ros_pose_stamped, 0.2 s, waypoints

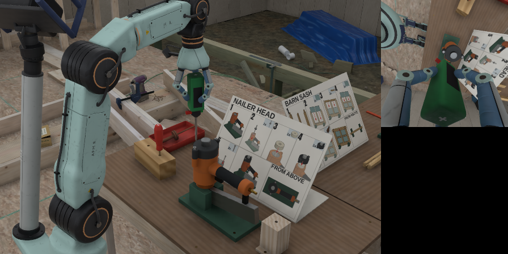R 377 64 419, 2 -2 -100, 98 -18 2, 38, tips 0 -23 144, 18 20 144, -31 4 145. Base. Camera -374 -888 971, 54 70 -48, 79 -61 -1
pose: {position: {x: 0.3771, y: 0.0635, z: 0.4190}, orientation: {x: 0.767, y: 0.642, z: 0.000, w: 0.014}}
gripper: {position: 0.0383}
thumb: {thumb_x: 0.0000, thumb_y: -0.0233, thumb_z: 0.1441}
index: {index_x: 0.0180, index_y: 0.0203, index_z: 0.1440}
middle: {middle_x: -0.0308, middle_y: 0.0041, middle_z: 0.1451}
base: {forward: 0.0000, left: 0.0000, turn_left: 0.000}

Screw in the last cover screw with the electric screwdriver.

pose: {position: {x: 0.3750, y: 0.0651, z: 0.4124}, orientation: {x: 0.767, y: 0.642, z: 0.000, w: 0.014}}
gripper: {position: 0.0240}
thumb: {thumb_x: 0.0000, thumb_y: 0.0020, thumb_z: 0.1294}
index: {index_x: -0.0109, index_y: -0.0064, index_z: 0.1207}
middle: {middle_x: 0.0125, middle_y: -0.0072, middle_z: 0.1191}
base: {forward: 0.0001, left: 0.0004, turn_left: 0.000}
